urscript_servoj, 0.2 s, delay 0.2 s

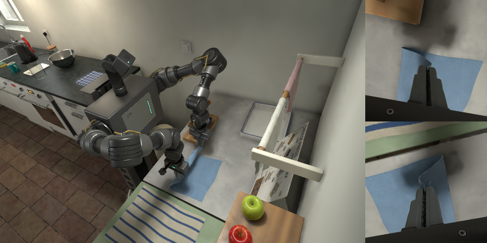R joints 118 13 -123 123 -53 15 105, 409 -118 106, -9 0 -100, -100 0 9, 3. L joints 116 14 -119 123 -56 15 105, 410 116 105, -9 0 -100, 100 0 -9, 3. Torso joints 669. Base. Camera 878 -581 1026, -47 58 -66, 84 52 -14
servoj([2.0666, 0.2244, -2.1394, 2.1425, -0.9262, 0.2674, 1.8383]) # right
rq_move(249) # right
servoj([2.0289, 0.2424, -2.0841, 2.1389, -0.9838, 0.2566, 1.8385]) # left
rq_move(248) # left
set_torso([0.669])
set_base([0.000, 0.000, 0.0000])

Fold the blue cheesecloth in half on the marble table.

servoj([2.0718, 0.2248, -2.1346, 2.1581, -0.9263, 0.2620, 1.8524]) # right
rq_move(243) # right
servoj([2.0339, 0.2435, -2.0795, 2.1551, -0.9837, 0.2513, 1.8527]) # left
rq_move(242) # left
set_base([0.050, 0.000, -0.0017])
